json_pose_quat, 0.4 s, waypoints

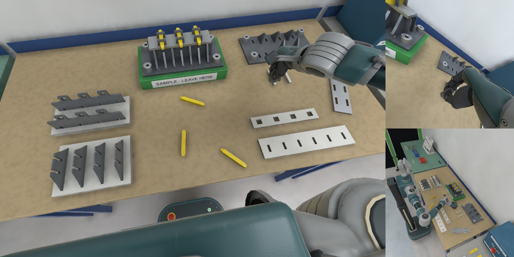R 480 -357 80, 8 -4 -100, 97 -21 9, 1, tips 15 38 124, 23 54 125, 7 54 125, -10 43 56, -22 42 51. Base. Head -10 64. Camera 113 -16 536, 43 -7 -90, -17 -98 0
{"arm": {"position": [0.480, -0.357, 0.080], "rotation": [0.040, 0.777, 0.628, 0.019], "gripper": 0.001, "thumb": [0.015, 0.038, 0.124], "index": [0.023, 0.054, 0.125], "middle": [0.007, 0.054, 0.125], "ring": [-0.010, 0.043, 0.056], "little": [-0.022, 0.042, 0.051]}, "base": [0.000, 0.000, 0.000], "head": [-0.174, 1.116]}

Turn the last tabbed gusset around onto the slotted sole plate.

{"arm": {"position": [0.541, -0.377, 0.079], "rotation": [0.045, 0.901, 0.431, 0.008], "gripper": 0.000, "thumb": [0.016, 0.054, 0.119], "index": [0.022, 0.046, 0.122], "middle": [0.006, 0.045, 0.121], "ring": [-0.011, 0.043, 0.056], "little": [-0.021, 0.041, 0.052]}, "head": [-0.174, 1.114]}
